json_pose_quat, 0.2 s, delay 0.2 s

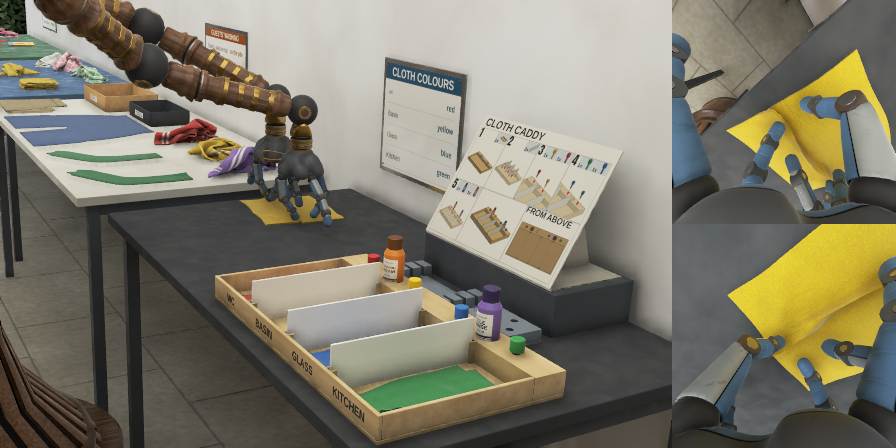R 785 -93 839, 0 0 -100, 99 10 0, 36, tips 0 -11 179, 141 0 160, 0 45 179, -139 0 161. L 799 102 840, -1 0 -100, 100 9 -1, 35, tips 0 44 179, 140 0 161, 0 -10 179, -139 0 161. Base. Camera -271 -2202 1521, 46 84 -29, 88 -48 3
{"right": {"position": [0.785, -0.093, 0.839], "rotation": [0.001, -0.671, -0.742, 0.002], "gripper": 0.036, "thumb": [0.000, -0.011, 0.179], "index": [0.141, 0.000, 0.160], "middle": [0.000, 0.045, 0.179], "ring": [-0.139, 0.000, 0.161]}, "left": {"position": [0.799, 0.102, 0.840], "rotation": [0.004, -0.673, -0.739, 0.006], "gripper": 0.035, "thumb": [0.000, 0.044, 0.179], "index": [0.140, 0.000, 0.161], "middle": [0.000, -0.010, 0.179], "ring": [-0.139, 0.000, 0.161]}, "base": [0.000, 0.000, 0.000]}

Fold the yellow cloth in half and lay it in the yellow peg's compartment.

{"right": {"position": [0.786, -0.093, 0.838], "rotation": [0.001, -0.671, -0.742, 0.000], "gripper": 0.035, "thumb": [0.000, -0.010, 0.179], "index": [0.140, 0.000, 0.160], "middle": [0.000, 0.045, 0.178], "ring": [-0.140, 0.000, 0.160]}, "left": {"position": [0.799, 0.102, 0.839], "gripper": 0.022, "thumb": [0.000, 0.032, 0.179], "index": [0.141, 0.000, 0.160], "ring": [-0.140, 0.000, 0.160]}}
